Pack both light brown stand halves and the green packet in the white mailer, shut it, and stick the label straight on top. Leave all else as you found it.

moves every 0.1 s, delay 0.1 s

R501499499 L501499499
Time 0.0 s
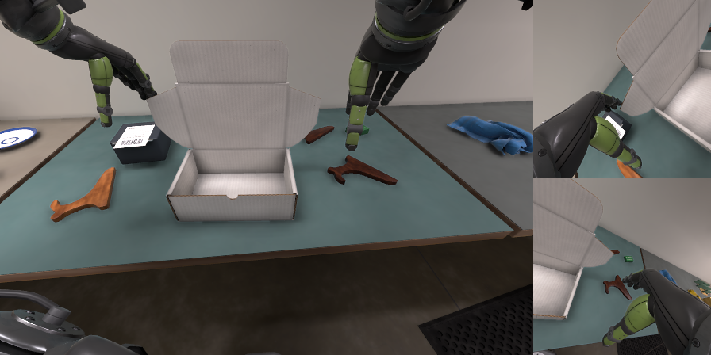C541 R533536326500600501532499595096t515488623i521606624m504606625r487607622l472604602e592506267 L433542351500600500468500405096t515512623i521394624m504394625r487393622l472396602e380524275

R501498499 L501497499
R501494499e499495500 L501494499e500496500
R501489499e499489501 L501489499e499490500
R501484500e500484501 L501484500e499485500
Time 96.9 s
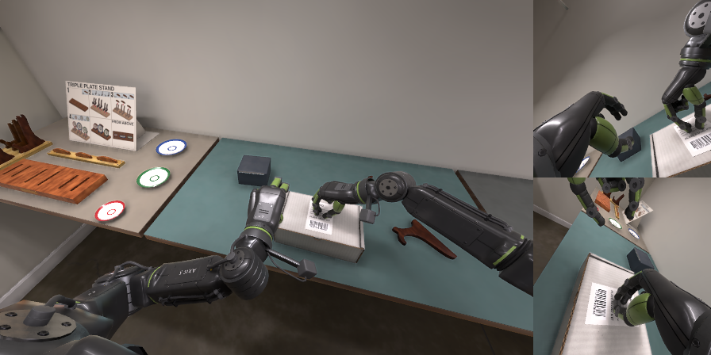C541 R542622353486598511421482559007t516536624i524559626m506558626r490540566l478539559e607576272 L508598342522564573485576437040t515481624i524425626m506426625r490460566l479461560e423617294

R496489491
R495489483
R494495477
R494502477e509497491
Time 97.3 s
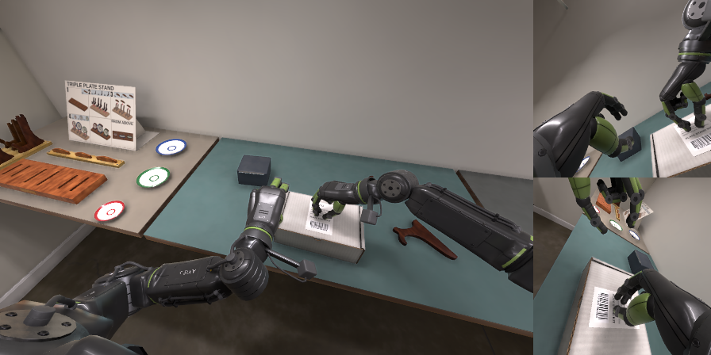C541 R540619349486598510421483559008t515535624i524559626m506558626r490540566l478539559e609575269 L508599341522564573485576437040t515481624i524425626m506426625r490460566l479461560e423617293

R496510485
R499514495 L500499500
R500511499
hold
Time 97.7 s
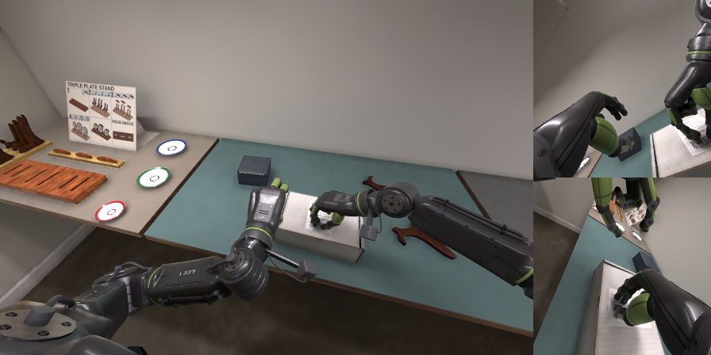C541 R539623344486598511421482559008t516535624i524559626m506558626r490540566l478539559e611575267 L508599341522564573485576437040t515481624i524425626m506426625r490460566l479461560e423617293

hold
Rt499499500
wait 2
R499495500t498485501i500512500m500512500
R501484499t498478500i500516500m500516500
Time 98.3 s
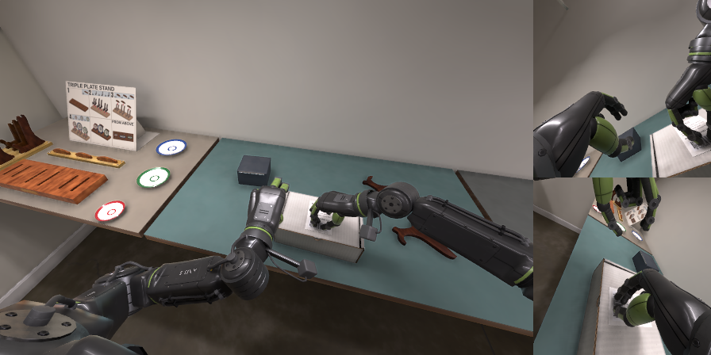C541 R539623344486598511421482559007t516536624i524559626m506558626r490540566l478539559e611575267 L508599342522564573485576437040t515481624i524425626m506426625r490460566l479461560e423617294

R509473497t499482500
R519468493t501494500
R529467490t501501500
R537469488t501503500
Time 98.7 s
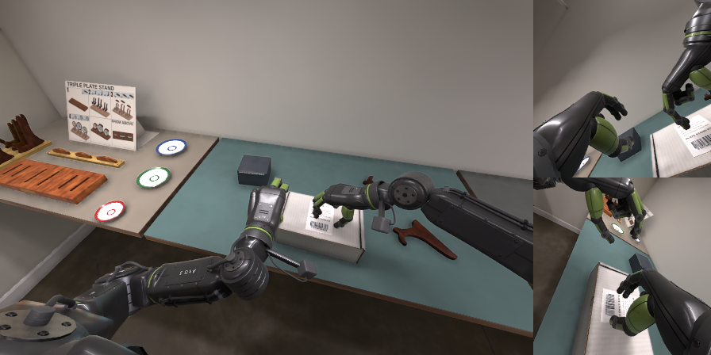C541 R543613342486598511421483559043t514516624i524574626m506573626r490540566l478539559e615571264 L508599341522564573485576437040t515481624i524425626m506426625r490460566l479461560e424617293

R539471487
R537473488e515486479
R528478491
R519485494
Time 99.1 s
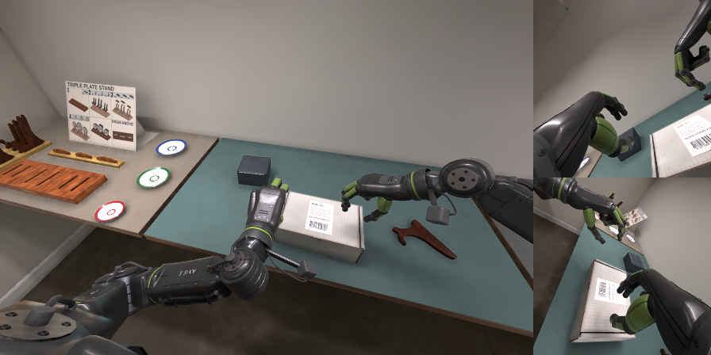C541 R559601337486598511421482559040t515519624i524574626m506574626r490540566l478539559e622566255 L508599341522564573485576437040t515481624i524425626m506426625r490460566l479461560e423617293

R509492496
hold
R499499499
hold
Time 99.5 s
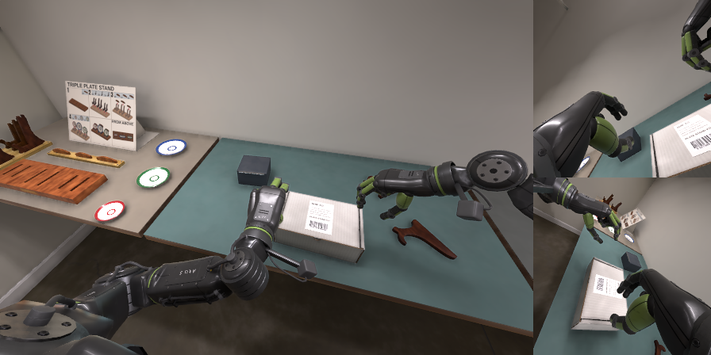C541 R565597335486598511421483559040t515519624i524574626m506574626r490540566l478539559e624564252 L508599341522564573485576437040t515481624i524425626m506426625r490460566l479461560e423617293

hold
hold
hold
hold
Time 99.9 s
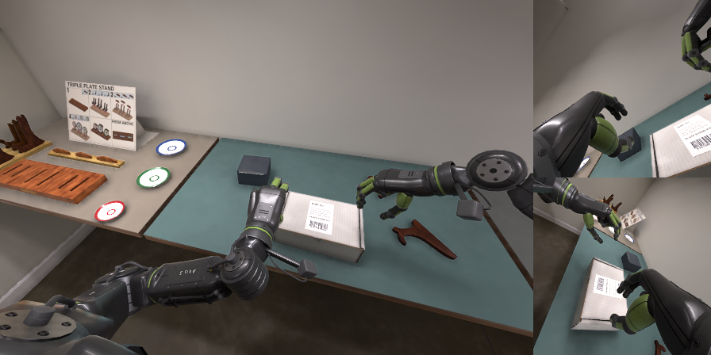C541 R565597335486599511421483559040t515519624i524574626m506574626r490540566l478539559e624564252 L508599341522564573485576437040t515481624i524425626m506426625r490460566l479461560e423617293

hold
hold
hold
hold
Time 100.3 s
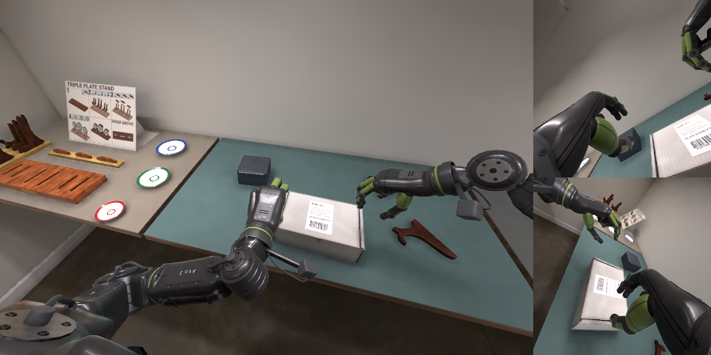C541 R565597335486599511421483559040t515519624i524574626m506574626r490540566l478539559e624564252 L508599341522564573485576437040t515481624i524425626m506426625r490460566l479461560e423617293

done
